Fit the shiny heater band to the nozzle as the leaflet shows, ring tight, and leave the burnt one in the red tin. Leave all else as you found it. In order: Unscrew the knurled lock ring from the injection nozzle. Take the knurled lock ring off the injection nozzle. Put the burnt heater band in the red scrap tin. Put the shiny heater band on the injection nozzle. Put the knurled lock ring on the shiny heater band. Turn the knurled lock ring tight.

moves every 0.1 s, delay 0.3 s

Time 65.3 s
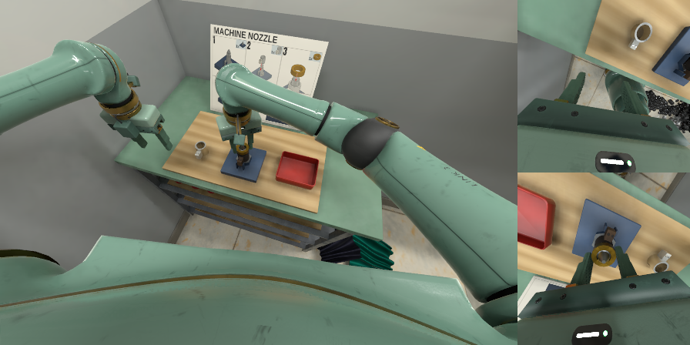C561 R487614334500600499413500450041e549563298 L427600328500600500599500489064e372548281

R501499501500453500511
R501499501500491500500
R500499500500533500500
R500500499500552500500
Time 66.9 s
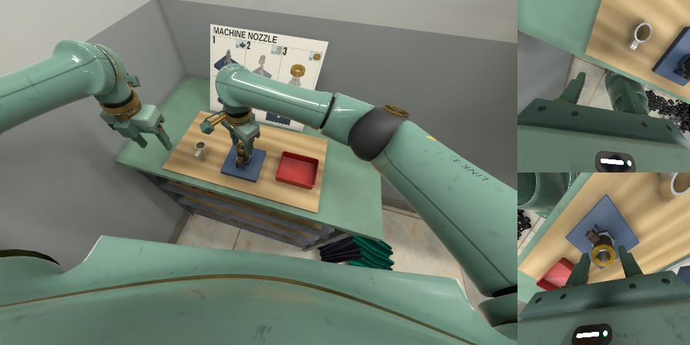C561 R487613335500600501438500578052e551558300 L427600328500600500599500489064e372548281

R500499499500555501500
R501499499499554500500
R500499499499554500500
R500499500500555500500
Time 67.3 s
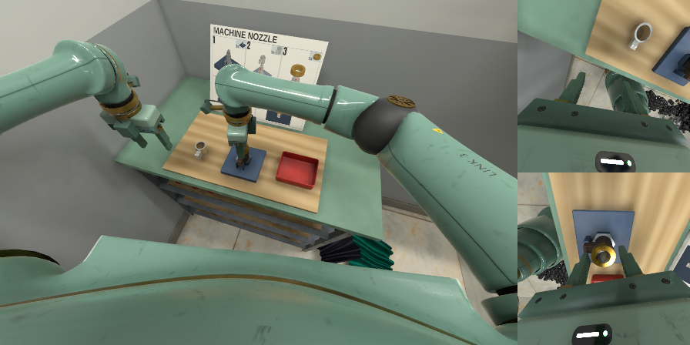C561 R487613335500600501517499599052e551554301 L427600328500600500599500489064e372548281

R500500499500555500500
R500500499500555501500
R500499500500555501500
R500499499499555500500
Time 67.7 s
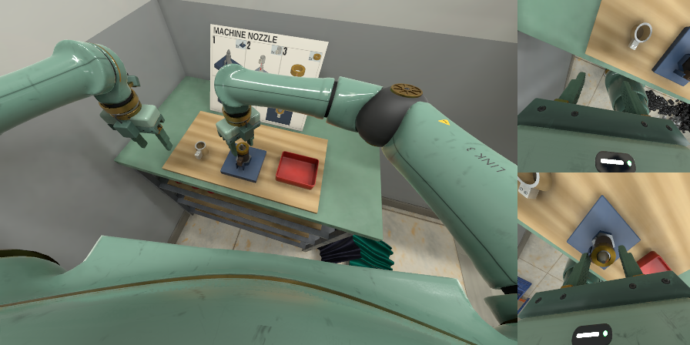C561 R487613335501600501584499554052e551550302 L427600328500600500599500489064e372548281

R500499499499554500500
R500500499500554500500
R500499499500551500500
R500499499500532500500
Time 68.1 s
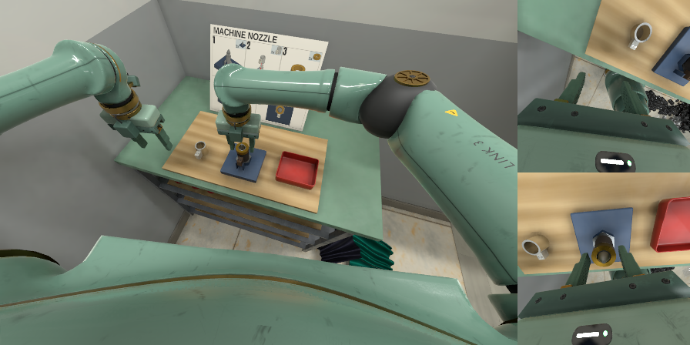C561 R487613335501600500593499464052e550544303 L427600328500600500599500489064e372548281

hold
hold
hold
R500500500500477501477
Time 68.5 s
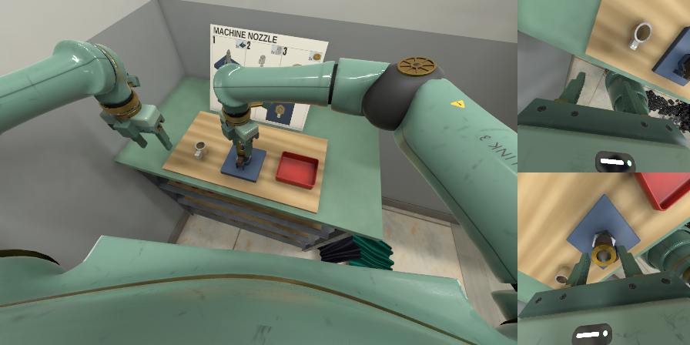C561 R487613335501600500565499424052e549541303 L427600328500600500599500489064e372548281

R500500500500454500500
R501499500500446500500
R500499500501445500500
R500499500501445500500
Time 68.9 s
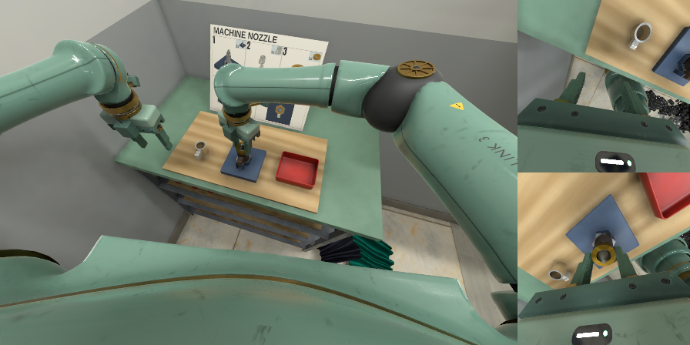C561 R487613334500600500586499450040e550544303 L427600328500600500599500489064e372548281

R500499500500445500500
R500499501500445500500
R500499501500445500500
R500499501501445500500
